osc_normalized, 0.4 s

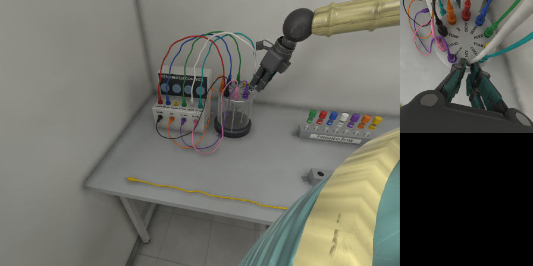R 739 -270 250, 33 19 -92, 47 -88 -1, 12. Base. Camera 134 133 602, 73 -20 -66, -27 -96 -1

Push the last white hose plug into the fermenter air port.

[-0.001, -0.001, -0.080, 0.000, 0.000, 0.000, 0.88, 0.000, 0.000, 0.000]
